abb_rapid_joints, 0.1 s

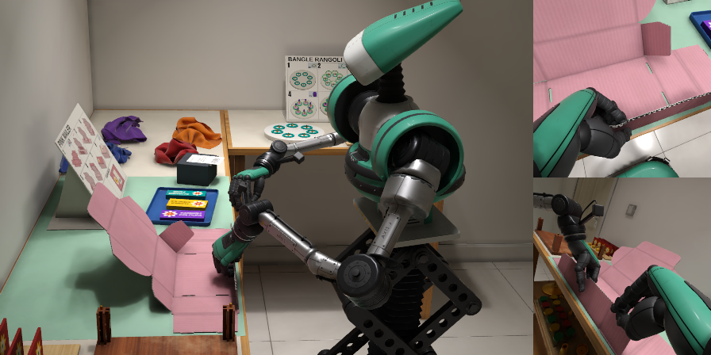R joints -42 53 22 134 107 -30 -44, 351 -189 914, 23 54 -81, 72 47 51, 0, tips 10 40 121, 22 46 124, 4 50 126, -13 51 122, -28 53 109. L joints 37 32 -55 112 44 -70 68, 400 -34 837, -35 -49 -80, -93 11 34, 0, tips 18 -45 121, 20 -57 124, 3 -61 125, -13 -62 121, -28 -60 109. Torso joints 268. Base. Camera 627 1631 1688, -17 -92 -35, -99 17 3
T_ROB_R: MoveAbsJ [-41.8,52.6,21.8,133.9,106.8,-30.3,-43.8], vmax, fine, tool0;
T_ROB_R: g_MoveTo 0.0;
T_ROB_R: Set_thumb [10.1,39.6,120.9];
T_ROB_R: Set_index [22.0,45.6,124.0];
T_ROB_R: Set_middle [4.0,50.3,125.7];
T_ROB_R: Set_ring [-12.7,51.1,121.6];
T_ROB_R: Set_little [-27.8,52.6,109.2];
T_ROB_L: MoveAbsJ [36.5,31.9,-54.7,112.4,43.6,-69.7,68.4], vmax, fine, tool0;
T_ROB_L: g_MoveTo 0.0;
T_ROB_L: Set_thumb [18.4,-45.0,120.8];
T_ROB_L: Set_index [20.1,-57.2,124.3];
T_ROB_L: Set_middle [3.2,-60.8,124.6];
T_ROB_L: Set_ring [-12.6,-61.5,120.5];
T_ROB_L: Set_little [-27.9,-59.7,109.1];
Set_torso [267.8];
Set_base [0.0,0.0,0.0];

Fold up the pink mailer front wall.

T_ROB_R: MoveAbsJ [-40.3,49.5,23.1,129.8,111.6,-44.4,-63.5], vmax, fine, tool0;
T_ROB_R: g_MoveTo 0.3;
T_ROB_R: Set_thumb [10.3,38.8,121.3];
T_ROB_R: Set_index [22.2,47.8,125.0];
T_ROB_R: Set_middle [4.2,49.8,125.3];
T_ROB_L: MoveAbsJ [36.4,31.6,-55.1,111.6,43.5,-69.9,68.4], vmax, fine, tool0;
T_ROB_L: g_MoveTo 0.4;
T_ROB_L: Set_thumb [24.0,-76.0,100.8];
T_ROB_L: Set_index [19.0,-33.2,111.3];
T_ROB_L: Set_middle [4.1,-59.7,124.5];
T_ROB_L: Set_ring [-12.4,-59.7,119.9];
T_ROB_L: Set_little [-28.9,-58.6,109.0];
Set_base [-0.1,-0.1,0.0];
